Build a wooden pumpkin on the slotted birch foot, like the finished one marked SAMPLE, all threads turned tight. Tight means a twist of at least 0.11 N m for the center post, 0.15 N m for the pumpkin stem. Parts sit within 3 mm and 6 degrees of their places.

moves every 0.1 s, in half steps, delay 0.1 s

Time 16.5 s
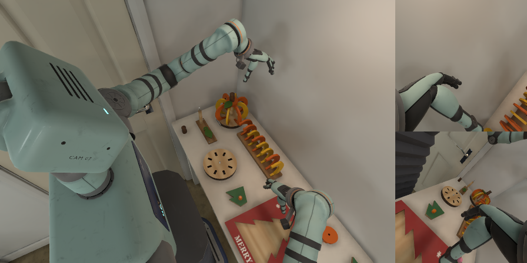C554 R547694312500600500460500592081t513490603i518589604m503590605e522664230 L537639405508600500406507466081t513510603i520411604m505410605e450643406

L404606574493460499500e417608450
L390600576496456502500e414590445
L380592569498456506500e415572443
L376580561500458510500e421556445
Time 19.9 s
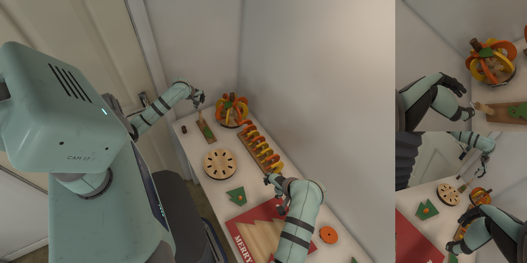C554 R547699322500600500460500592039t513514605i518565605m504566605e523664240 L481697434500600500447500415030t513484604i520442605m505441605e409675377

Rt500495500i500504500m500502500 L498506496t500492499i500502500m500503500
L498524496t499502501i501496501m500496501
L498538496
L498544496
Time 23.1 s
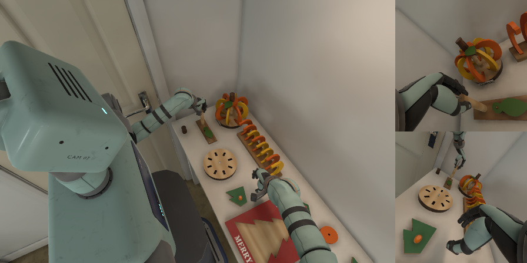C554 R532710334477597507514496599041t513512604i518566605m504566605e541641241 L486705421500600500439500421011t513472604i520449605m506447605e407677368

R439538541519576528500 L536496373500550500500t502486495e483500486
R439540541524578524500 L536494373500552500500e490500490
R437540545527580521500 L536490373498554499500i498506498
R441538540524570514500e303606524 L535490378497550500500
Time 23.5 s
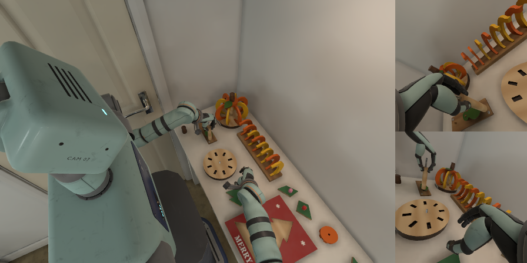C554 R518718345469587537567492574042t513512604i518566605m504566605e509673239 L494704394500600501414500449010t513471604i521449605m505447605e404678365

R446536534519558508500e326562537 L534492382497542500500
R461532523515540504500e370532536 L531496405498530499500
R481526511509522502500 L522504436498518499500
R493522502503510500500 L513508464
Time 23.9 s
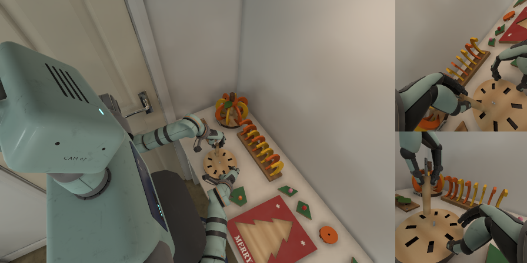C554 R507726353480579558589490544042t513512604i518566605m504566605e482682245 L501703371500600501403501474010t513471604i520449605m505447605e409680362

R497514498 L507502485499504502500t500489497m500506498
R500510497500502500500 Lt500491497i499505499m500505498
R501508498
R500508497t498499500
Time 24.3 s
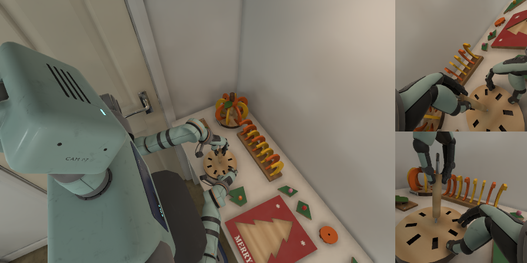C554 R507729353482578559590489542041t514512604i518566605m504566605e480682246 L503704368500600500403500477011t513471604i520449605m505447605e409680362

hold
Rm499500501
Rt496498501
hold
hold
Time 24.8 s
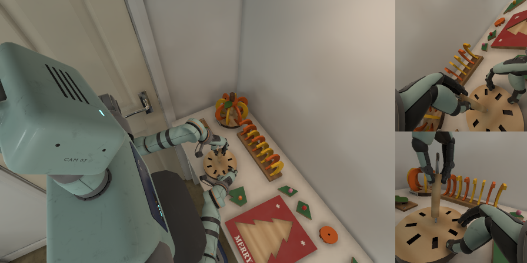C554 R507728353482578560590489542041t515513605i518566605m504567605e479682246 L502704368500600500403500477011t512472604i520449605m505447605e409680362

Rt495498500
Rt495497500m498500501 L502500501
Rt494497500 L503500502
hold
Rt494496499
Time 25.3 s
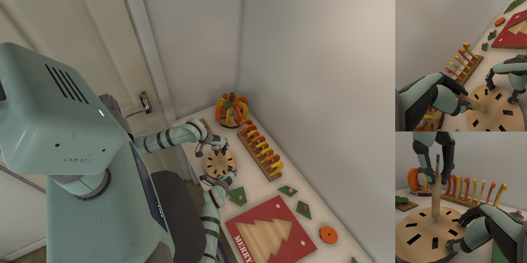C554 R507728353482578560590489541041t514513605i518566605m503566605e479682246 L503704368500600500403500477011t512472604i520449605m505447605e410680362

hold
L500498500
Rt494497500 L498498499498500496500
Rt494497500 L497500498498500493500
L497502498498500496500
L498502499
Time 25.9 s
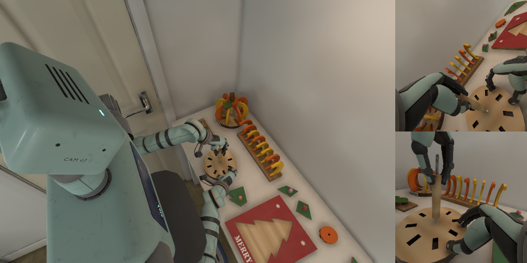C554 R507728353482578560590489541041t513512604i518566605m503566605e479682246 L502705368503600499403503477011t512472604i520449605m505447605e407679362

Rt493496500m499501501 L502502501
L503502500
L501502498
L500502500
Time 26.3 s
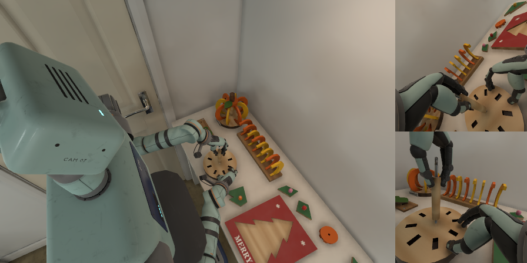C554 R507728353482578560590489541041t513512605i518566605m503566605e479682246 L502706368503600499403502477011t512472604i520449605m505447605e407679362

L502504501
L503506500
Rm500501501 L501508498
L500506500
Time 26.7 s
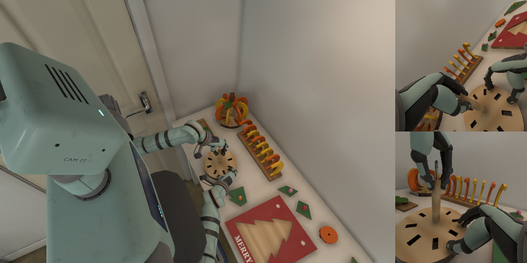C554 R507728353482578560590489541041t513513605i518566605m503566605e479682246 L502707368503600499403502477011t512472604i520449605m505447605e407679362

Rt493496499 L500502500t500491497
Rt492495499
hold
hold
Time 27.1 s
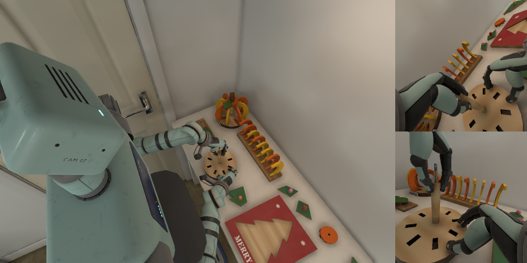C554 R507728353482578560590489541042t513512604i518566605m504566605e479682246 L502708368503600499403502477011t512472604i520449605m505447605e406679362

Rm499502501 L503498500500524500500
L503498500503550500500
L503498500503578500500
Rm499502500 L502498501502600501500t500488496m501505498e526436632
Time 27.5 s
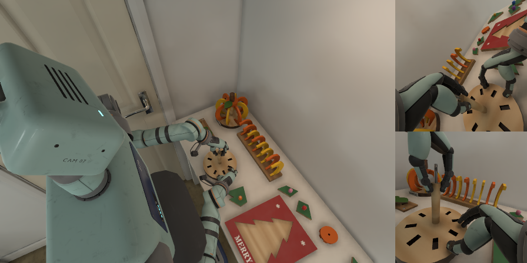C554 R507728353482578560590489541042t513512604i518566605m503567605e479682246 L502708368502600500401502513011t512472604i520450605m505448605e406673378

Rt492495500 L503498502500608503500t501487496i500505498m501506498e547434615
L504498501500610503500
L504498501502610501500e579454562
Rm500501501 L503498500502610501500i499504499
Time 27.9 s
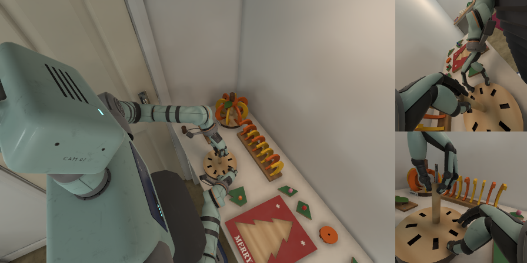C554 R507728353482578559590490542042t513512604i518566605m503567605e480682246 L502708368501600501442500582010t512472604i521451605m506448605e419661398

L504498498500612503500
L504498498499612502500e601476508
L502498497499612502500
L502498497499610502500
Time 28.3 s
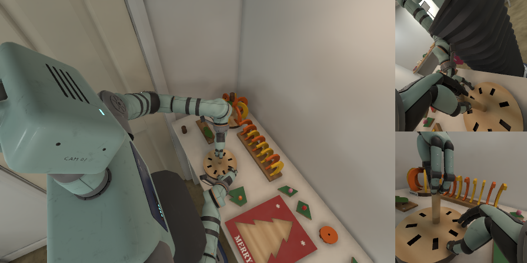C554 R507728353482578559590490541042t513512604i518566605m503567605e480682246 L502708369501600500524500597011t513473604i520451605m506448605e440655401

L502498497502610501500
Rm500502500 L502498497502608501500
L501498496500588500500
L501498496500562500500
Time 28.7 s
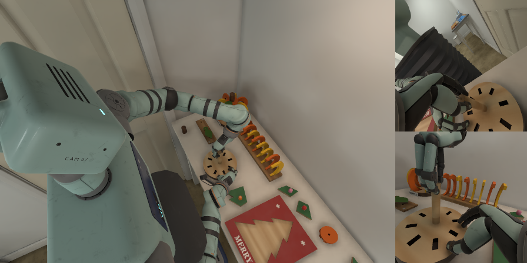C554 R507728353481578559590490542042t513512605i518566605m503567605e480682246 L502708369501600500584500554011t513473605i520450605m506448605e457650398

L501498496502534501500
hold
hold
L500498497500498500500t499490498i499503499m499504499
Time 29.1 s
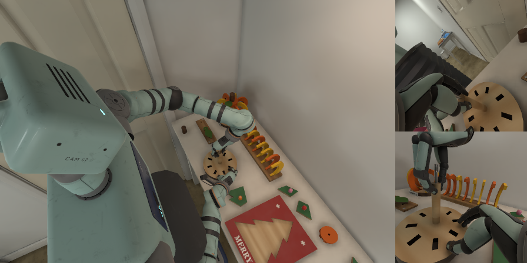C554 R507728353481578559590490542043t513512605i518566605m503567605e480682246 L503708369500600500591500541011t513472605i520450605m506448605e459649398

L500498497500492500500t500497499i500501499m500501499e492508497
Rm500500501 L500498497500472500500t500501500i500499500m500499500
L500498497500448500500t500501500i500499500
L500498497500420500500t500502500i500498500m500498500
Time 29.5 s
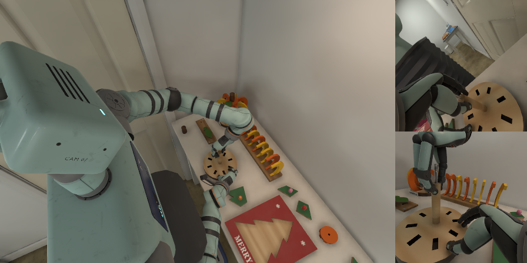C554 R507728353481578559590490542043t513512605i518566605m504567605e480681246 L503708368500600500580500560014t513474605i521449605m506447605e456650398

L498498499500396500500t500502500i500498500m500497500
L499498502500388500500t500504500i500496500m500496500e410528514
L500496503498386499500m500498500
L499496502500384497500
